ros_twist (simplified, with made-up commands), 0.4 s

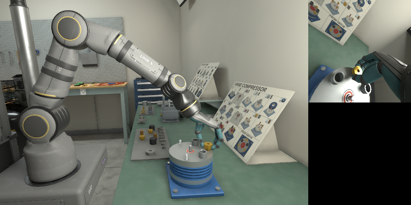R 536 23 116, -1 2 -100, 95 -30 -2, 19, tips 12 24 104, 20 56 105, 4 56 105. Base. Camera 360 -504 368, 2 98 -20, 100 -3 -4

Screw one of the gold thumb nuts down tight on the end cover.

twist: {linear: {x: 0.001, y: -0.001, z: 0.000}, angular: {x: 0.00, y: -0.01, z: -2.19}}
gripper: {position: 0.005}
thumb: {thumb_x: 0.000, thumb_y: 0.000, thumb_z: 0.000}
index: {index_x: 0.000, index_y: 0.000, index_z: 0.000}
middle: {middle_x: 0.000, middle_y: 0.000, middle_z: 0.000}
cmd_vel: {linear: {x: 0.000, y: 0.000}, angular: {z: 0.000}}
